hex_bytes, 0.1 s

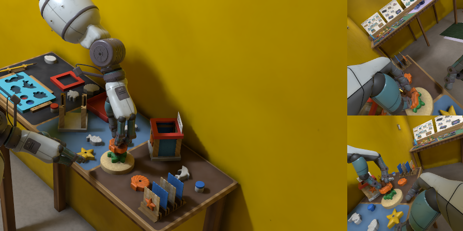R -198 1113 1338, 56 60 58, 72 -1 -69, 44, tips 21 14 153, 22 102 155, 9 55 92. L -59 1061 1363, 0 100 0, -58 0 82, 13, tips 21 -39 153, 34 -72 155, 9 -72 154. Base. Camera 1166, 6 58 81, 100 -10 0

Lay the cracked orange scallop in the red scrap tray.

8068067FD800800800A19800800800800800800800800800800800800800800800FFF800800800800800800800800800800800800
